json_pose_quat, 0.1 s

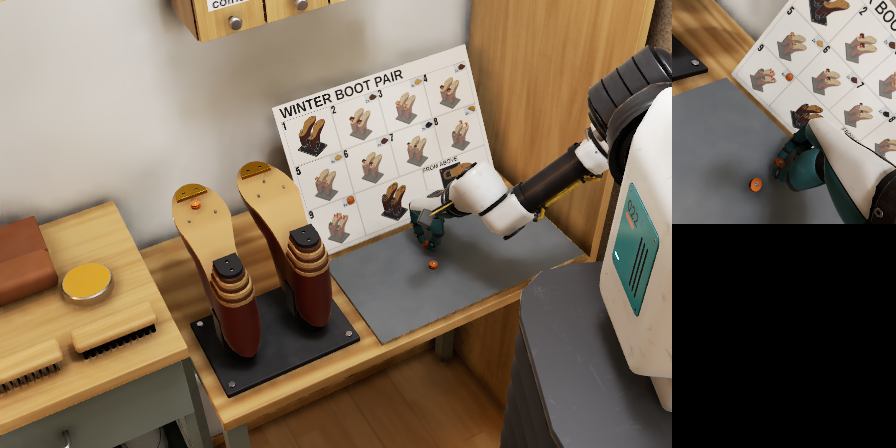R 182 -580 776, 0 0 -100, 56 -83 0, 4, tips 15 34 125, 15 60 126, 7 44 68, -10 41 60, -21 40 54. Base. Camera 368 581 1912, -1 -73 -68, -100 6 -4
{"arm": {"position": [0.182, -0.580, 0.776], "rotation": [0.000, 0.956, 0.293, 0.001], "gripper": 0.004, "thumb": [0.015, 0.034, 0.125], "index": [0.015, 0.060, 0.126], "middle": [0.007, 0.044, 0.068], "ring": [-0.010, 0.041, 0.060], "little": [-0.021, 0.040, 0.054]}, "base": [0.000, 0.000, 0.000]}

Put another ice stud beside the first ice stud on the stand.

{"arm": {"position": [0.182, -0.580, 0.778], "gripper": 0.000, "thumb": [0.016, 0.041, 0.123], "index": [0.016, 0.052, 0.124]}}
